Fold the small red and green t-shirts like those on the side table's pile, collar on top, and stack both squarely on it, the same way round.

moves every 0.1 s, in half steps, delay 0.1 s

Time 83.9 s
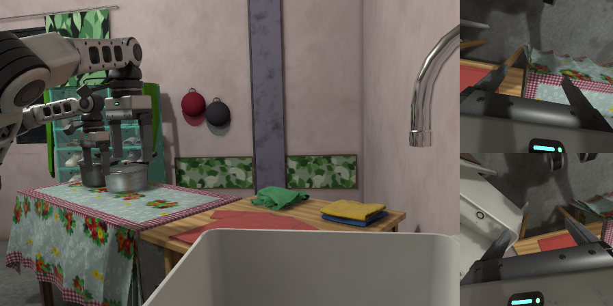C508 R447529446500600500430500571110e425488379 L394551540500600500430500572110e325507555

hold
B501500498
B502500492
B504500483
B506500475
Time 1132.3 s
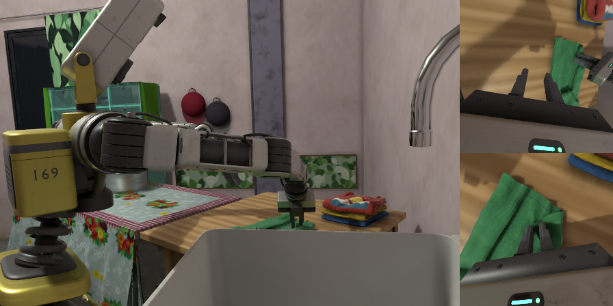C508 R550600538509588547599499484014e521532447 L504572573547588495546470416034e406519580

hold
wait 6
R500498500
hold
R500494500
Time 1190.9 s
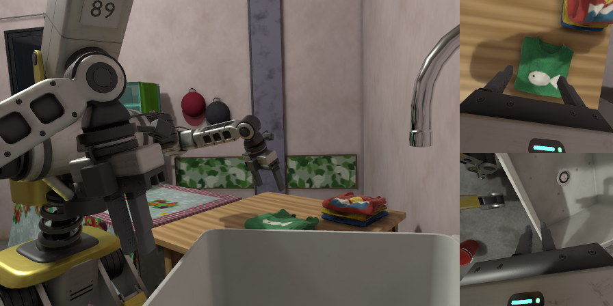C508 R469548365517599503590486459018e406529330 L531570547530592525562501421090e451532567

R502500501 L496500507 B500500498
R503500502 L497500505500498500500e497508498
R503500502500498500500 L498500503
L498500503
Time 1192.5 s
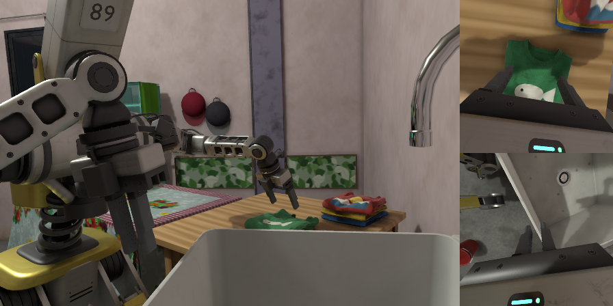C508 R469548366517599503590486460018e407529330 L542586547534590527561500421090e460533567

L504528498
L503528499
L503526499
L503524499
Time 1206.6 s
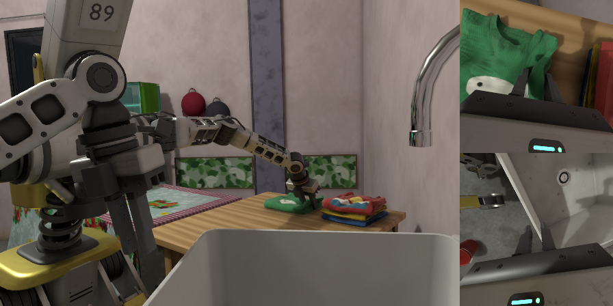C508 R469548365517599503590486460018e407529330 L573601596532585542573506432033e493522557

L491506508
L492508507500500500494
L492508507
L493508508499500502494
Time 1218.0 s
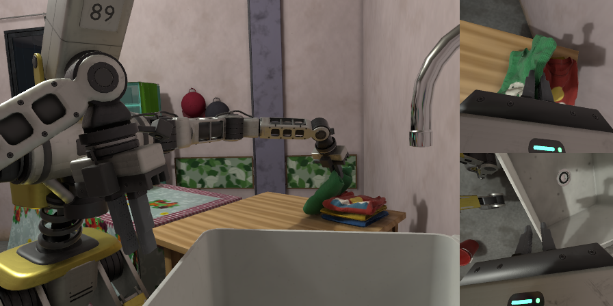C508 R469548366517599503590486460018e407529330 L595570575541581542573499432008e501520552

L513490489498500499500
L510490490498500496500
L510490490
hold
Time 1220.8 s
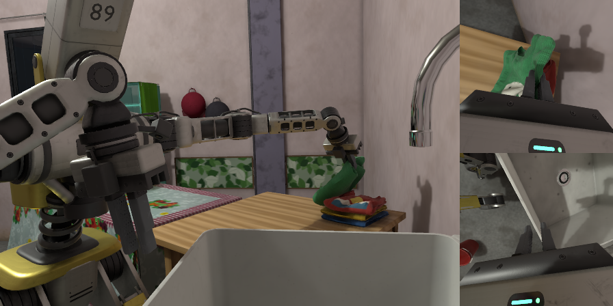C508 R469548366517599503590486460018e407529330 L604560566545580540573493432008e507518545

hold
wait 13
L502492497
L503488495499500497500
L504488493
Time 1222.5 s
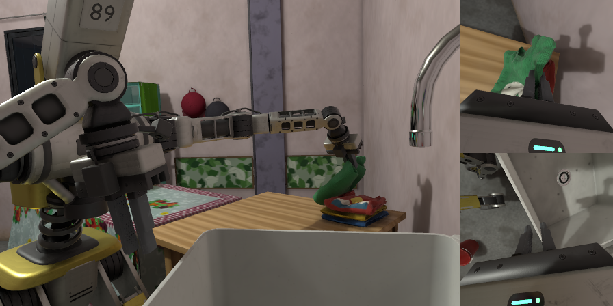C508 R469548366517599503590486460018e407529330 L605559566545580540573493432008e508518545

L505490496
L506492494498500499500
L506494494
L505496496
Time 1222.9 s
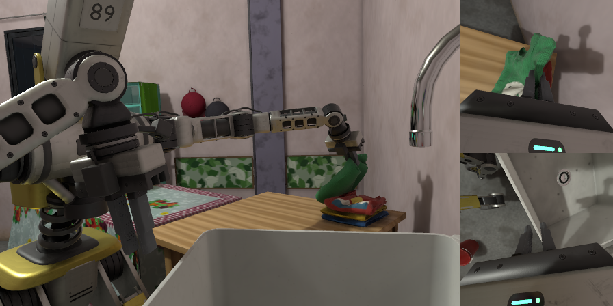C508 R469548366517599503590486460018e407529330 L605557565546580539573492432008e508518544

L505496496499502497500
L505500496
Re498500499 L505504496498500499500e501492498
L505508496498500499500
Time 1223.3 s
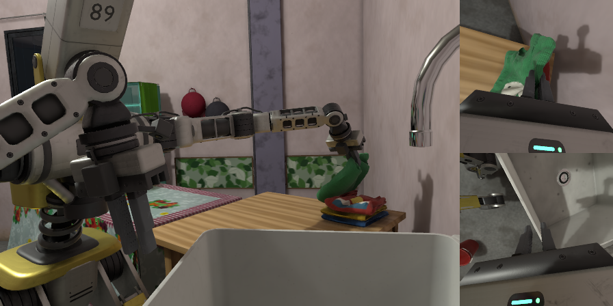C508 R469548366517599503590486460018e407529330 L607558564547580539572491432008e509517544

L506508494498500496500
L505512496
L504514498498500496500
L505516496
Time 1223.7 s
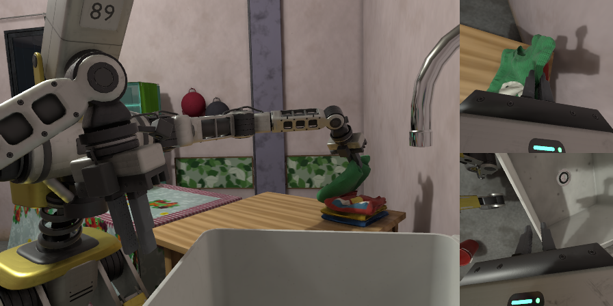C508 R469548366517599503590486460018e407529330 L608559563548579538572489432008e509517543

L503516495
L504516493499500497500
L505514496498500496500
L504514498
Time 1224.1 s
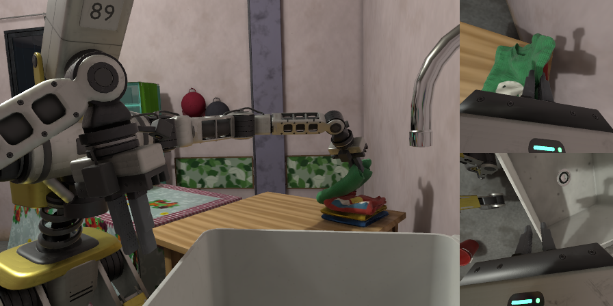C508 R469548365517599503590486460018e407529330 L608563562550578537572487432008e509518543

L505514496497500498500
L506514494498500496500
L505514496496500495500
L505516496
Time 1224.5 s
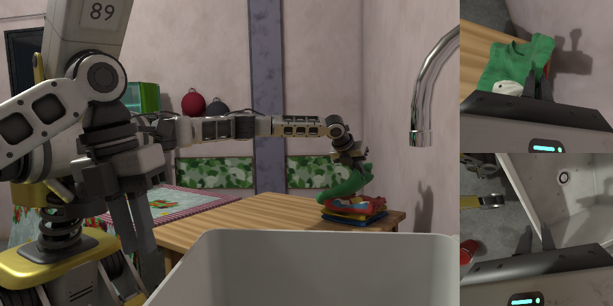C508 R469548366517599503590486460018e407529330 L610566561551578536572484432008e509519543

L505516496497500498500
L506516494498500496500
L505516496498500496500
hold
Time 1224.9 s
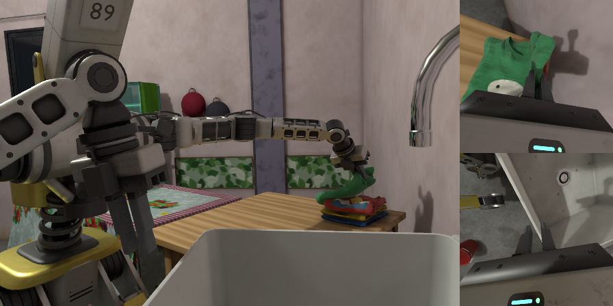C508 R469548366517599503590486460018e407529330 L611570560553578534572481433008e510520543

hold
L500500500
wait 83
L503504499498500496500
L506510497496498495500
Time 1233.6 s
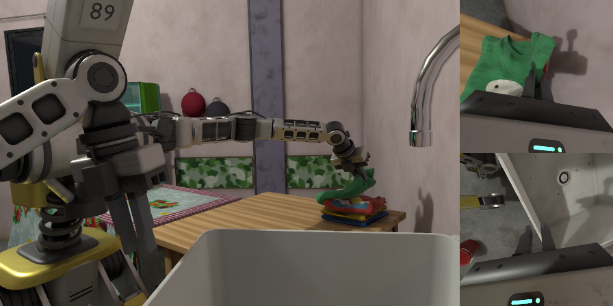C508 R469548366517599503590486460018e407529330 L611570560553578534571480433008e510520542

L508512498496496495500
L508512498
L506510497496498495500
L505510499496496495500
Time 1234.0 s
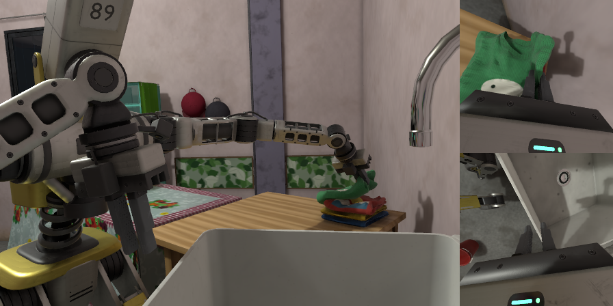C508 R469548366517599503590486460018e407529330 L612573559555577533572477435008e511521541

L505510499496498495500
L505512499496498495500
L504512500
L505510499498498496500
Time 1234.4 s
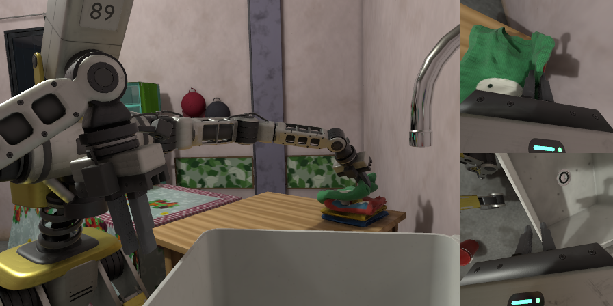C508 R469548366517599503590486460018e407529330 L613576559556576532573472437008e511522541

L504510498496498495500
L504510498496498495500
L503512499
L503510499498500496500
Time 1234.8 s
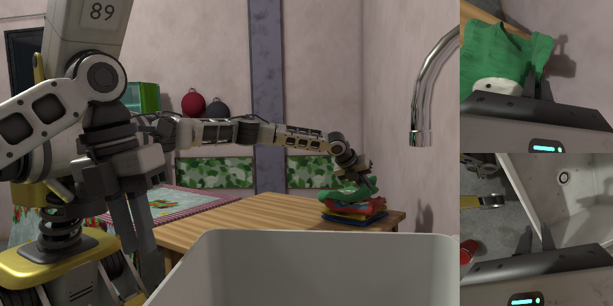C508 R469548366517599503590486460018e407529330 L614578559558575531573469439008e512522540

hold
L500502500
hold
hold
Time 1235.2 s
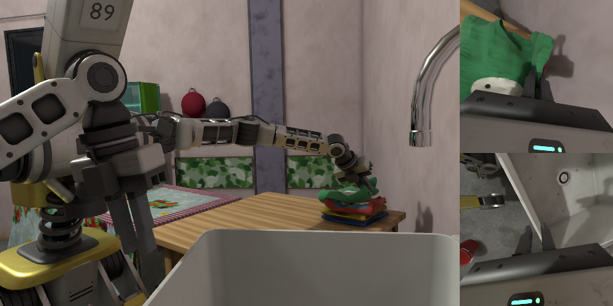C508 R469548366517599503590486460018e407529330 L615579558559575530572468439008e512523540

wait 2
L503500499498498499510
L504500498498498499509
L505500496498500499500
L506500494498500499507
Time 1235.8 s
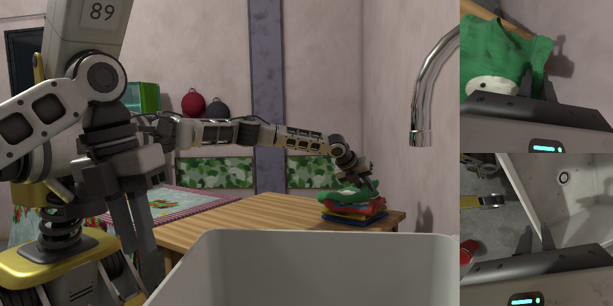C508 R469548366517599503590486460018e407529330 L615579558559575530573467440017e512523540

L506502494
L507502492499500497500
L509500492
L510500490498500496500
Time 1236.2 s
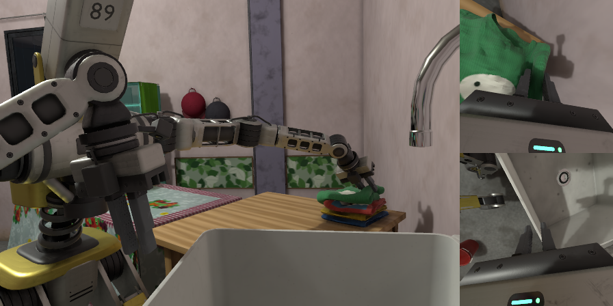C508 R469548366517599503590486460018e407529330 L616579557560575530572466440024e513523539

L511500488498500496500
L513500489498500496500
L514500487498500496500
L514502487498500496500
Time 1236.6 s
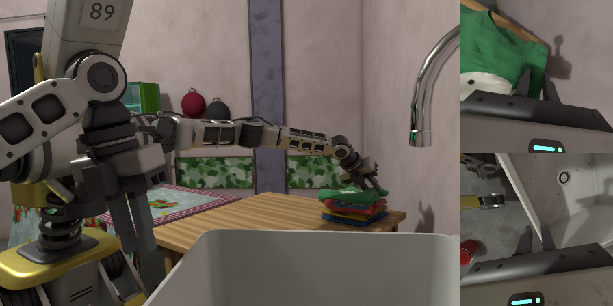C508 R469548366517599503590486460018e407529330 L619579554562574528571463441024e514524536

L513502489498500496500
L510500490498500496500
L508494491
L507488492
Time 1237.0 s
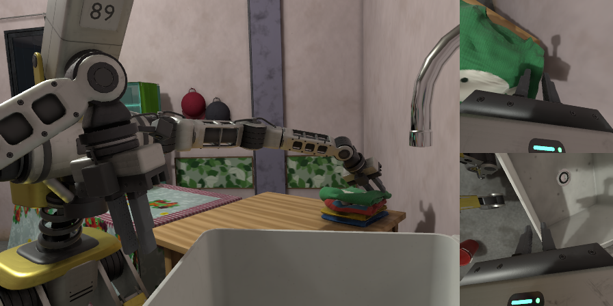C508 R469548366517599503590486460018e407529330 L621579552563572527570460441024e516525534

L504480493
L501476494500500500505
L498472499502500501500
L495470501503502506508
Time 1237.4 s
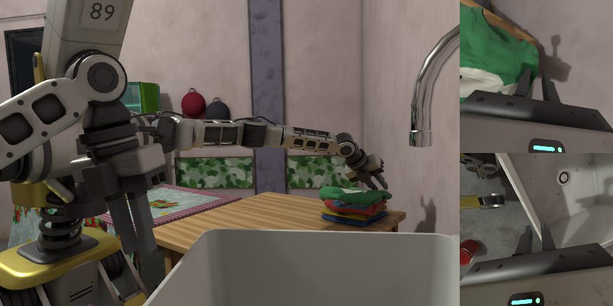C508 R469548366517599503590486460018e407529330 L622576550564572527570460441026e516524534

L489466503504504509500
L486464504505502507505
L484462507505502507500
L481464510505502507505
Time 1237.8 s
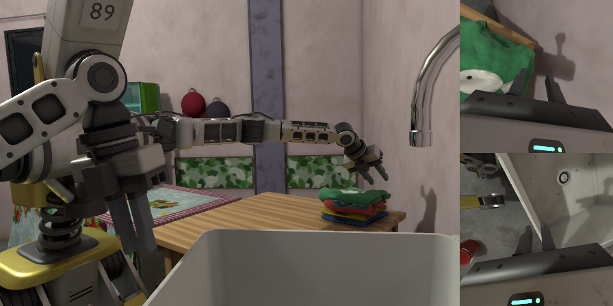C508 R469548366517599503590486460018e407529330 L620568551561575528571465439039e515521535

L481468510504504509500
L481474510504504509509
L480478511507502508500
L479482513508502509508
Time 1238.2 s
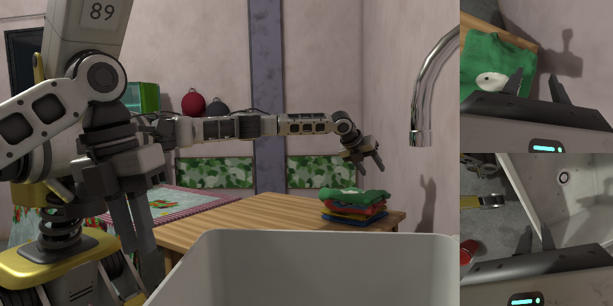C508 R469548366517599503590486460018e407529330 L616561553556577529572472436053e513518538

L477486517507502511500
L474486517506502510508
L470488520507502508500
L468490523507502508508
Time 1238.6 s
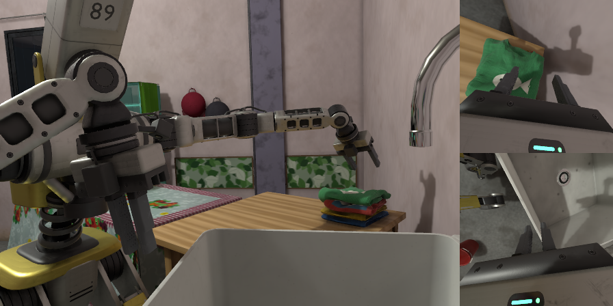C508 R469548365517599503590486460018e407529330 L611558556551580532572481434069e511517541

L470492524506502510500
L471494522506502510500
L480498514
L493500505502500501500
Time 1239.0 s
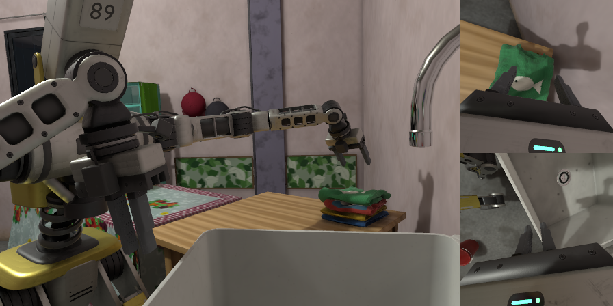C508 R469548366517599503590486460018e407529330 L604556561546581536572489432077e507517545

hold
hold
L482500520495500497500
L463502536488500493497
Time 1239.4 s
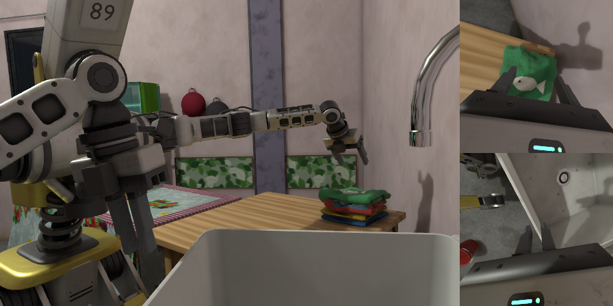C508 R469548366517599503590486460018e407529330 L603556562546581536572490432077e506517546

L456502544485500489500
L458504541485502489500
L460504537485502489500
L462504538484502491500
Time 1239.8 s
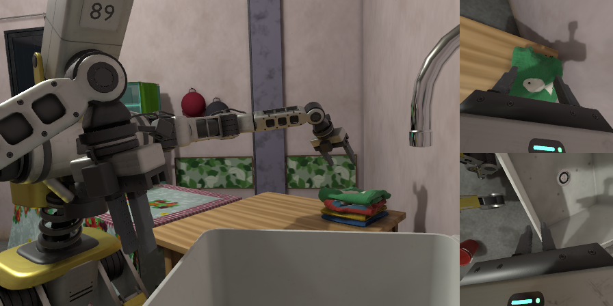C508 R469548366517599503590486460018e407529330 L595556570551581528571478433074e495519556

L467506534484502491500
L469508530485502489496
L472508528485500489500
L477508524485500489500
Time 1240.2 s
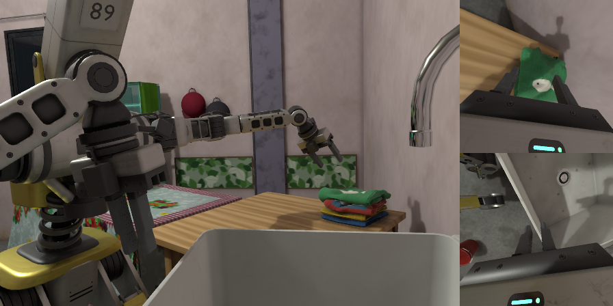C508 R469548365517599503590486460018e407529330 L588558578558579518568466435070e484520562

L483510518484502491500
L487510515484502491500e475516507
L491510511485502489500e481520505
L495512509485502487497
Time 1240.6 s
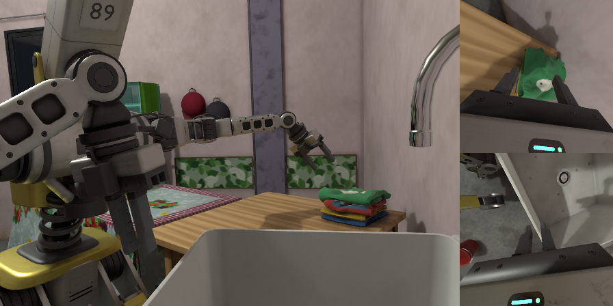C508 R469548366517599503590486460018e407529330 L583560582564577509564453439070e478523564

L496518507485502487500
L496522507486502488500
L498524508486502488500
L498526508485502489500
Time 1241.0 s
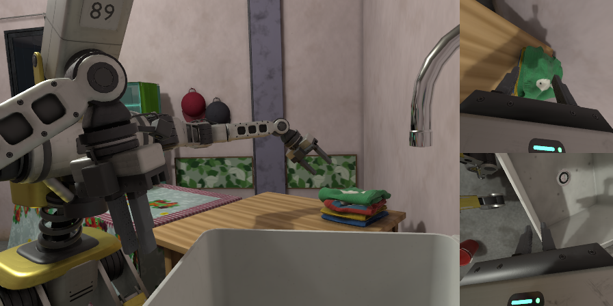C508 R469548366517599503590486460018e407529330 L583563584571570500558441444067e474526565

L499530506485502489500
L500534504486502488497
L499536506486502488500
L499538506485502487500
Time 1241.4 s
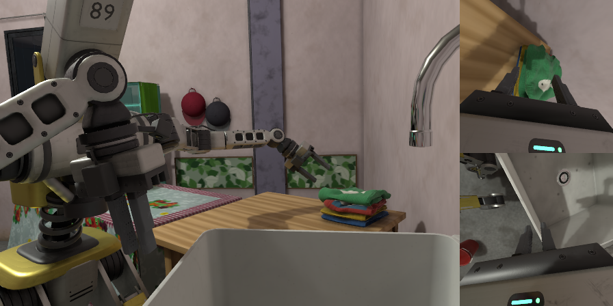C508 R469548366517599503590486460018e407529330 L582570585577563491552430450065e472532565

L500540504485502487500
L500542504485502489500
L500536504489502491500
L501528505492502491500e513542482
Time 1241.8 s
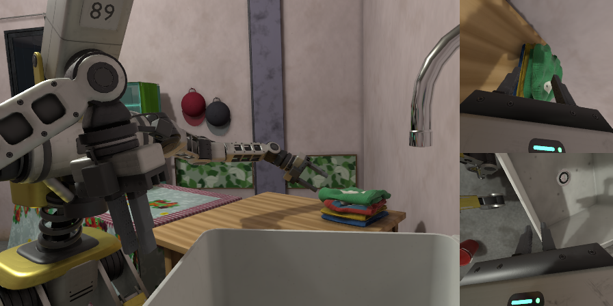C508 R469548366517599503590486460018e407529330 L582578586582554483544421458064e473541562

L501526503491502492497e518558469
L500520500e516548472
L501510498e508520486
Le501502498
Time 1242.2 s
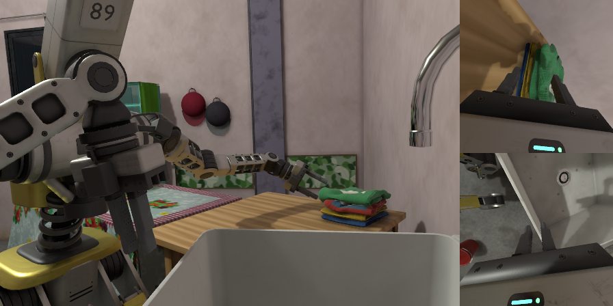C508 R469548366517599503590486460018e407529330 L582584587585549479539416463064e477551557

hold
hold
hold
hold
L509498496500500500506
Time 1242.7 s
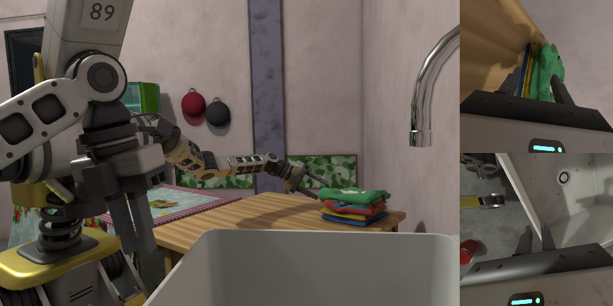C508 R469548366517599503590486460018e407529330 L582584587585549479540416463061e477551557

L519496490500500500511
L525496489
L524498491500500500506
L521498491
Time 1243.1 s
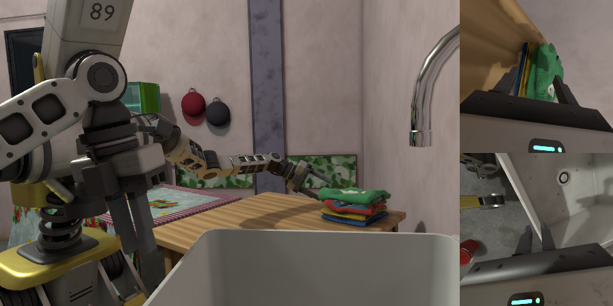C508 R469548366517599503590486460018e407529330 L586584585585549479540416463072e480550556

L519498490500500500505
L518498492
L517500491500500500505
L517500491
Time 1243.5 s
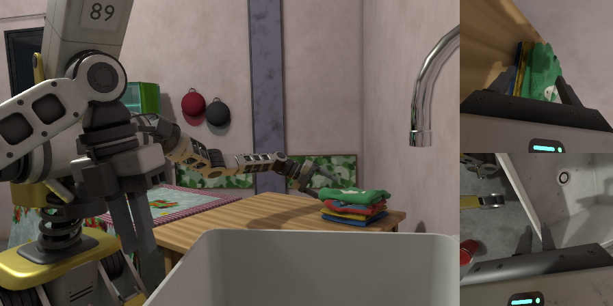C508 R469548366517599503590486460018e407529330 L590583583585549479540416463083e484549555

L514500492
L514500492
L512502491
L511504493
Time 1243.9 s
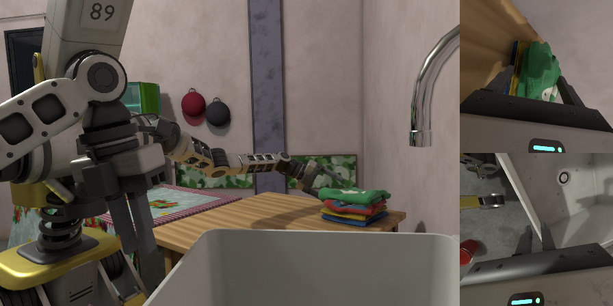C508 R469548366517599503590486460018e407529330 L593583581585549479539416463088e487548554

L511504493
L509504492
L508504493e509508489
L505504496
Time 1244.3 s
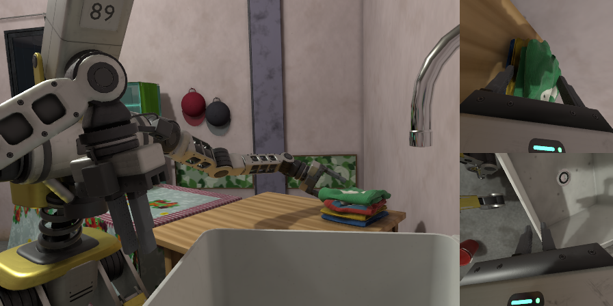C508 R469548366517599503590486460018e407529330 L596584580585549479539416463088e489548553

hold
hold
hold
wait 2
L506502494
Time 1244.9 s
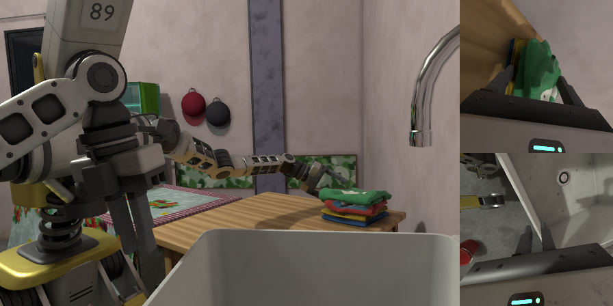C508 R469548366517599503590486460018e407529330 L596585579585549479539416463088e490550551

L510504490
L511504488
L510506490
L510504490
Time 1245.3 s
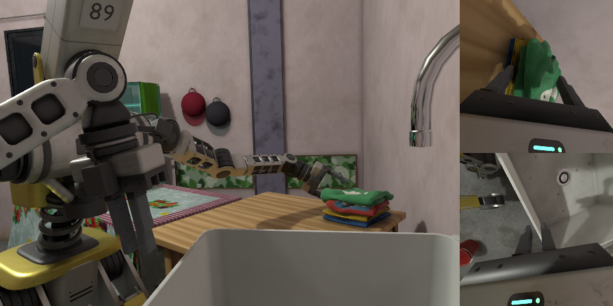C508 R469548365517599503590486460018e407529330 L598585577585549479540416462088e491548551

L508504491
L507502492
hold
L502500497
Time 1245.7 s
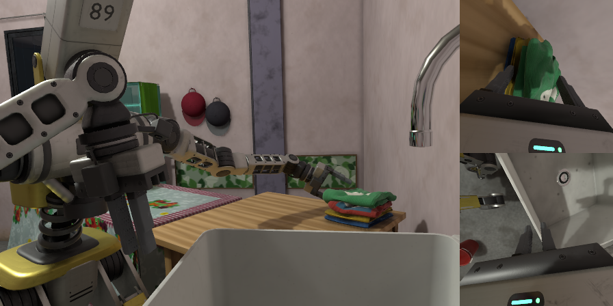C508 R469548366517599503590486460018e407529330 L600585576584549479540416462088e491547551

L501496498
L503492499
L504486500
L504480500
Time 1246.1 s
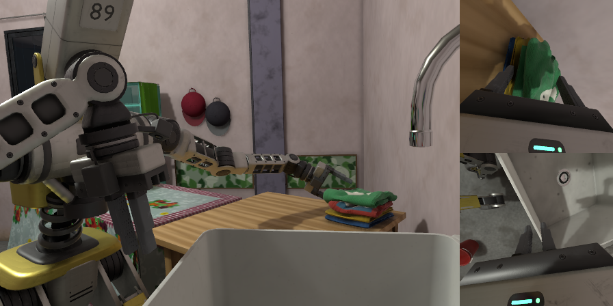C508 R469548366517599503590486460018e407529330 L600584576584549479540416463088e491547552

L502480501
L500488500
hold
hold
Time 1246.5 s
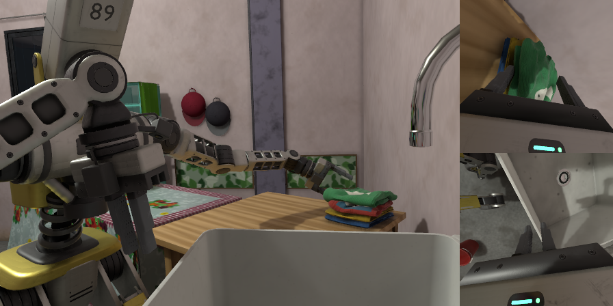C508 R469548366517599503590486460018e407529330 L600581576584549479540416463088e491546553

hold
hold
L500494500
L500490500
L500486500
